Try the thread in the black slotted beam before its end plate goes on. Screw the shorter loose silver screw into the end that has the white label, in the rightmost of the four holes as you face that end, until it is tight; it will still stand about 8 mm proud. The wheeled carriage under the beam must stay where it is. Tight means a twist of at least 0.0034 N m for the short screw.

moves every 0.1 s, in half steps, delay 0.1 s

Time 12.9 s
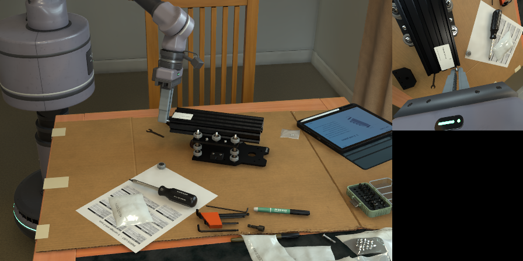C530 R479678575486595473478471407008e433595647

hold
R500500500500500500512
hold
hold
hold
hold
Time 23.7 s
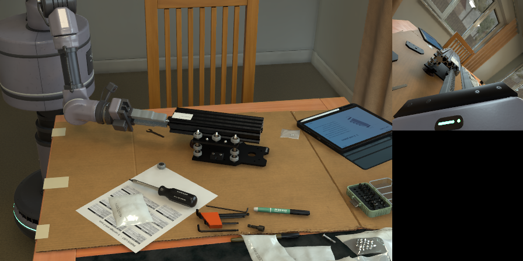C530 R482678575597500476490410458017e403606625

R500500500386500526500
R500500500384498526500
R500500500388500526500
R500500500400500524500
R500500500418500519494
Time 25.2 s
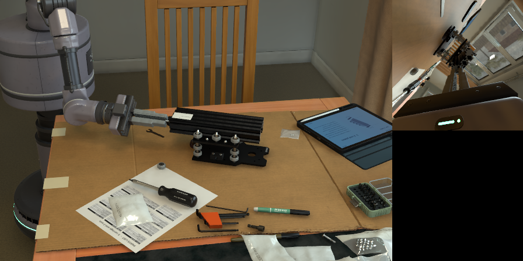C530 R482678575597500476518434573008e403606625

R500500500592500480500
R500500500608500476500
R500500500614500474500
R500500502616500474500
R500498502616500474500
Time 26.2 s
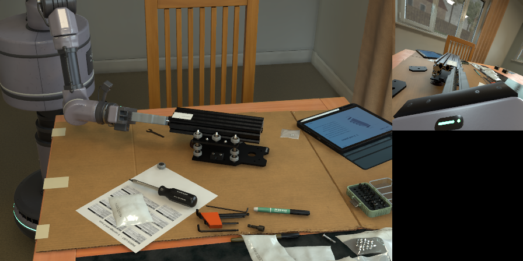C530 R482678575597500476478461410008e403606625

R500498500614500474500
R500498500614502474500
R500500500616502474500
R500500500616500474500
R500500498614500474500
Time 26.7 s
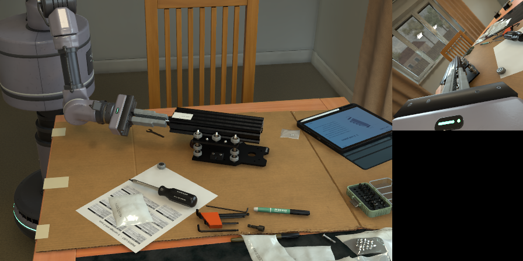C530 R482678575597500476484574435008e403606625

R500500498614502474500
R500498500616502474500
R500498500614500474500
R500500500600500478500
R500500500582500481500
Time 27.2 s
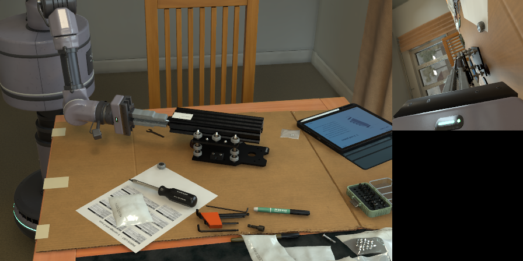C530 R482678575597500476506597524008e403606625

R500500500548500489500
R500500500516500496500
hold
hold
R500500500500500500508
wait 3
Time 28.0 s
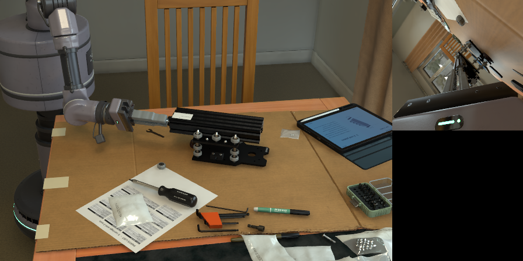C530 R482678575597500476513585552008e403606625

hold
hold
R500500500482500506500
R500500500448500513500
R500500500418500519500
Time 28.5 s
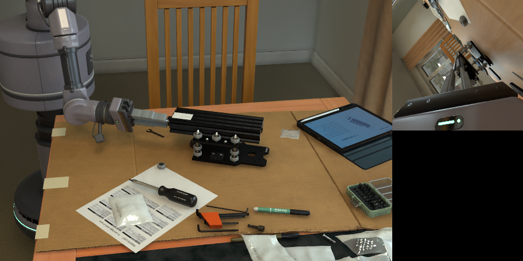C530 R482678575597501476508593535016e403606625

R500500500398500522500
R500500500388500524500
R500500500386500526500
R500500500386500526500
R500500500386500526500
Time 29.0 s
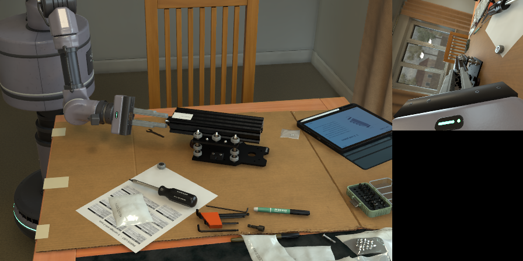C530 R482678575597501476486584448016e403606625

R500500500384500526500
R500500500384498526500
R500500500386498526500
R500500500386500526500
R500500500384500524500
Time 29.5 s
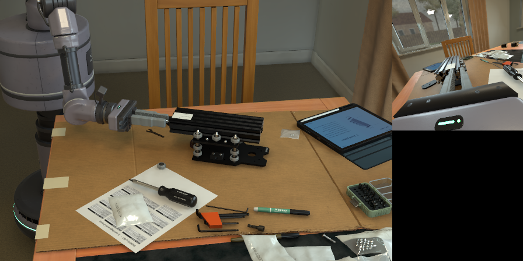C530 R482678575597501476476478405016e403606625

R500500500384498526500
R500500500386500526500
R500500500386500526500
R500500500384500526500
R500500500384500526500
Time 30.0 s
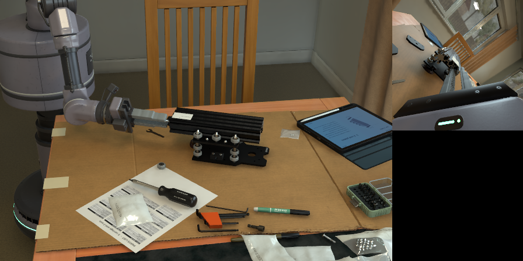C530 R482678575597500476492406468016e403606625

R500500500386500526500
R500500500386500528500
R500500500392500526500
R500500500406498522500
R500500500434498515494
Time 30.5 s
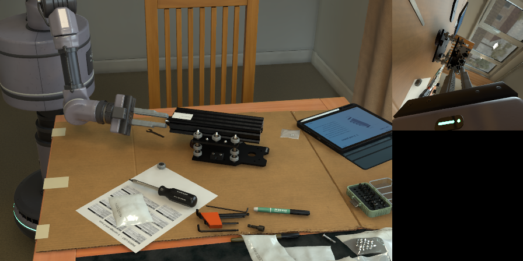C530 R482678575597500476518432571016e403606625

R500500500470500507500
hold
R500500500500500500500
R500500500500500498497
hold
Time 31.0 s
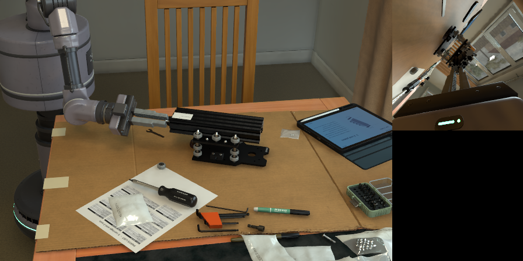C530 R482678575597500476520443579009e403606625

hold
hold
R500500500518500496497
R500500500552500489500
R500500500582500481500
R500500500602500478500
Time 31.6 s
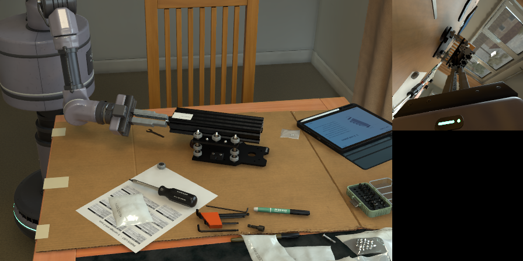C530 R482678575597500476517429568008e403606625

R500500500610500476500
R500500500614500474500
R500500500616500472500
R500500500616500474500
R500498500614500474500
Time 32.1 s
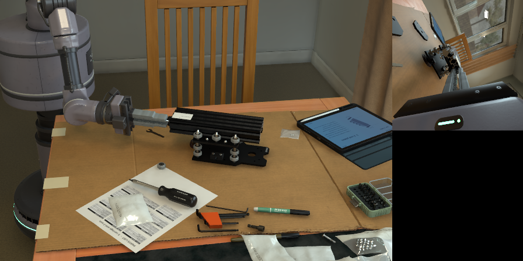C530 R482678575597500476494404473008e403606625

R500498500614502474500
R500500500616502474500
R500500500616500474500
R500498500614500472500
R500498500614502474500
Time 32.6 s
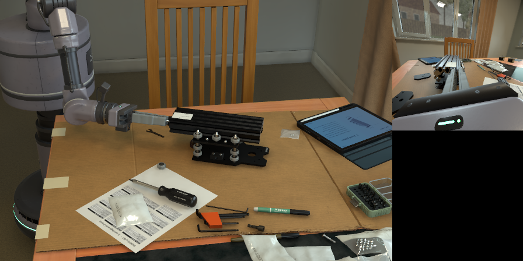C530 R482678575597501477477494403008e403606624

R500500500616502474500
R500500500616502474500
R500500500614500474500
R500500500614500474500
R500500500616502474500
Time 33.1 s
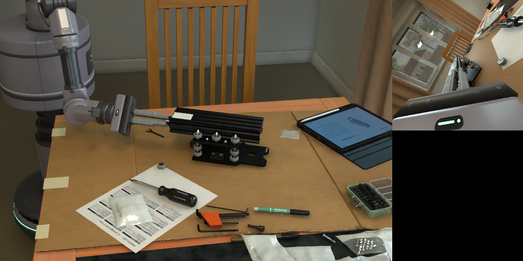C530 R482678575597500476486581443008e403606625

R500500500616502474500
R500500500608500476500
R500500500594500480500
R500500500566500485500
R500500500530500493500
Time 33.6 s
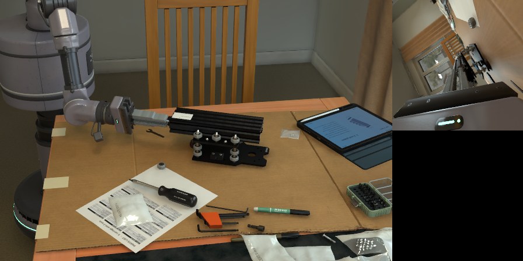C530 R482678575597500476510591540008e403606625

hold
hold
R500500500500500500508
hold
hold
hold
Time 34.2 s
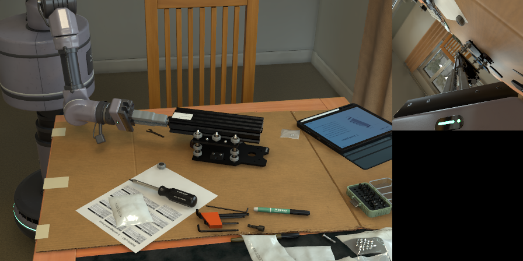C530 R482678575597500476513585552009e403606625

hold
hold
R500500500494500502500
R500500500466500509500
R500500500432500515500
R500500500406500520500
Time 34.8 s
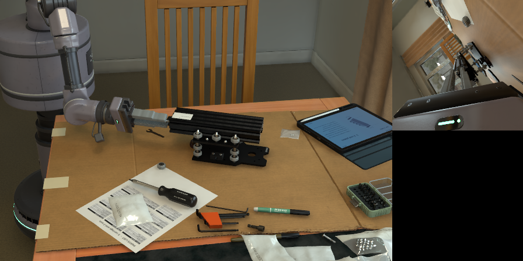C530 R482678575597500476508593536016e403606625

R500500500392500524500
R500498500386500526500
R500500500386500526500
R500500500386500526500
R500500500384500526500
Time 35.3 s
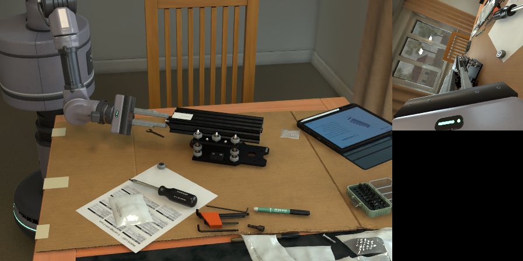C530 R482678575597500476484578439016e403606625

R500500500384500526500
R500500500384500526500
R500500500386498526500
R500500500386498526500
R500500500384500526500
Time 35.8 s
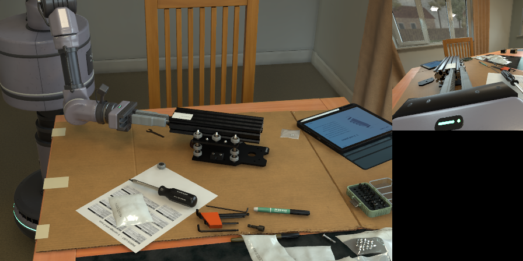C530 R482678575597500476477467408016e403606625

R500500500384500526500
R500500500386500526500
R500500500386500526500
R500500500384498526500
R500500500384498526500
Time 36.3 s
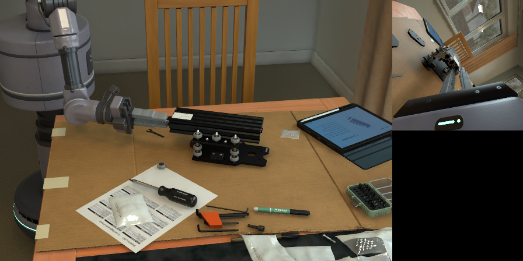C530 R482678575597500476497401489016e403606625

R500500500386500526500
R500500500388500526500
R500500500400500524500
R500500500418500519494
R500500502452500511500
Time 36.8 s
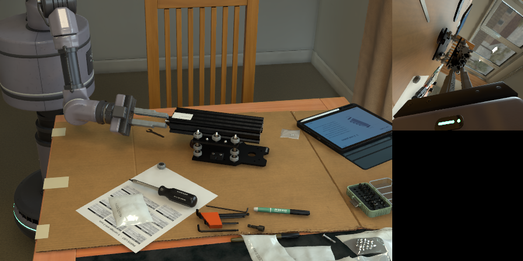C530 R482678575597500476519436575016e403606625

R500500500482500504500
hold
R500500500500500500497
hold
R500500500506500498500
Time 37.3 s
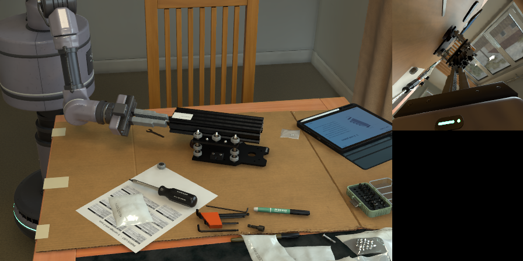C530 R482678575597500476520443580009e403606625

R500500500536500493500
R500500500568500485497
R500500500592500480504
R500500500608500476500
R500500502614500474500
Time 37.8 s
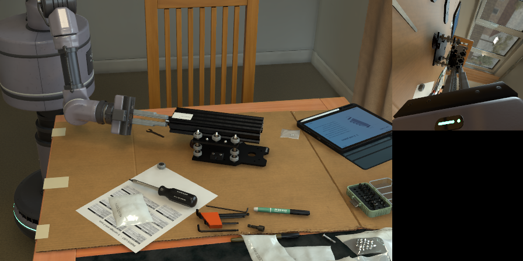C530 R482678575597501476510408537008e403606625

R500500502614500474500
R500500500614500474500
R500500500616500474500
R500500500616502474500
R500498500614502474500
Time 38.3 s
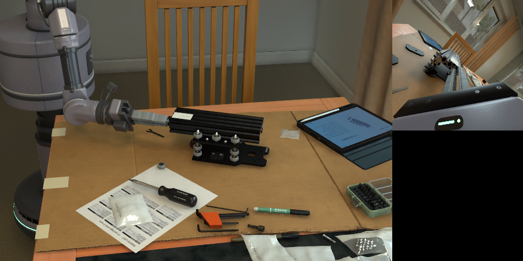C530 R482678575597501476485425435009e403606625

R500498500614502472500
R500498500616500472500
R500498500616500474500
R500498500614502474500
R500498500614502474500
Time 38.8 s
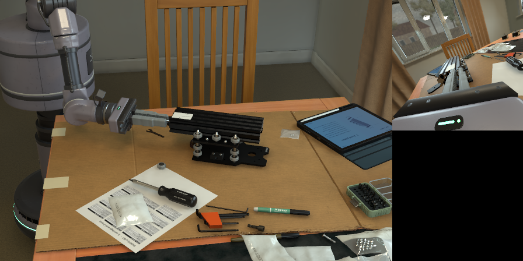C530 R482678575597501476477527407009e403606625

R500500498614500474500
R500500498616500474500
R500498500616502474500
R500498500616502474500
R498500500612500474500
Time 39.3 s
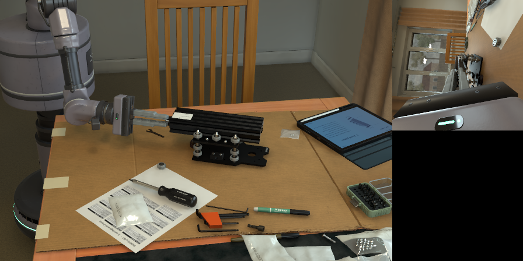C530 R482678575597500476495598483009e403606625

R498500500600500478500
R500500500584500481500
R500500498550500489500
hold
hold
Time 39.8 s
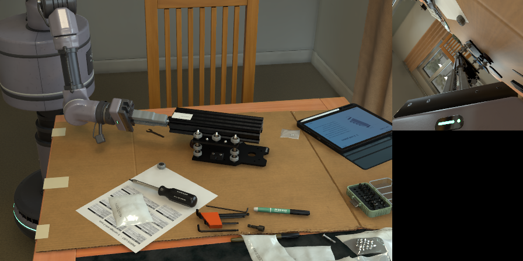C530 R482678575597500476512585552009e403606625

hold
R500500500500502500510
R500500500500502500508
hold
hold
hold
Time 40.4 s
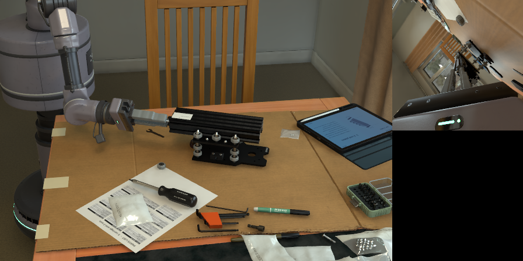C530 R482678575597500476513585552017e403606625

hold
R500500500480500504500
R500500500448500511500
R500500500418500519500
R500500500398500524500
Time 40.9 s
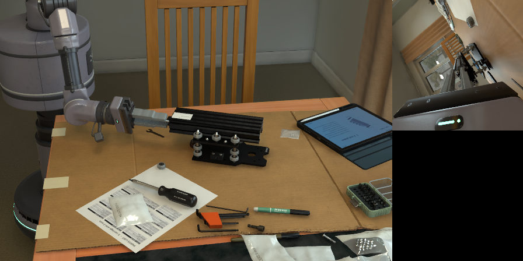C530 R482678575597500476505598519017e403606625

R500500500388500526500
R500500500386500526500
R500500500386500526500
R500500500386500526500
R500500500384500526500
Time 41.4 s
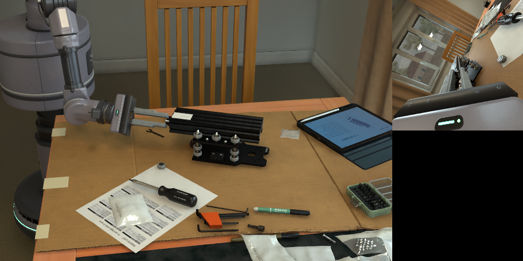C530 R482678575597500475480562424017e403606625

R500500500384498526500
R500500500386498526500
R500500500386500526500
R500500500384500526500
R500500500384500526500
